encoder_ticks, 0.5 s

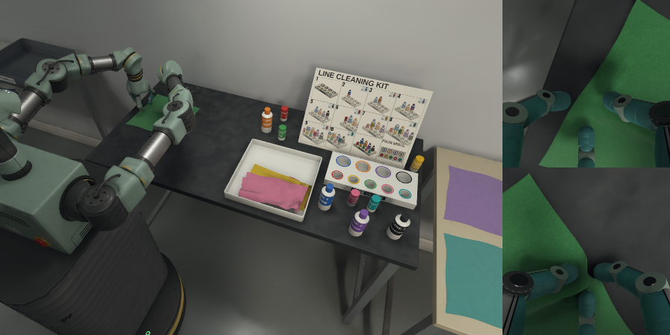R joints 94 8 -98 51 -121 106 -15, 646 -90 16, 5 -7 -100, -91 -42 -1, 23, tips 0 -18 146, 15 9 146, -20 12 145. L joints 102 9 -119 49 -96 93 -27, 661 126 27, 6 7 -100, 81 -58 1, 38, tips 0 28 146, 23 -14 146, -23 -13 147. Torso joints 241. Base. Camera -251 -732 946, 61 22 -76, 35 -94 0
3116,2141,934,2633,671,3252,1877,23,0,-18,146,15,9,146,-20,12,145,3210,2147,697,2611,956,3101,1738,38,0,28,146,23,-14,146,-23,-13,147,241,0,0,2048

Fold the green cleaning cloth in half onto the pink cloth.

3115,2141,934,2633,670,3251,1878,25,0,-18,146,16,9,146,-22,12,146,3205,2158,699,2636,951,3086,1758,42,0,29,146,25,-15,146,-25,-14,147,241,0,0,2048
